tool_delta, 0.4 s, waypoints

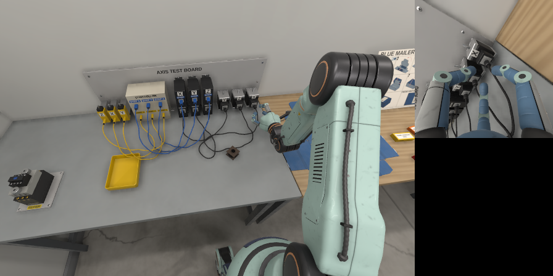R 263 617 614, -15 29 95, 3 96 -29, 34, tips 0 -25 146, 22 12 147, -22 12 147. Base. Head -8 54. Camera 1542, 0 81 59, 100 0 0

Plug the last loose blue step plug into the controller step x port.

R500472404500500500536t500477500i519512500m480511500
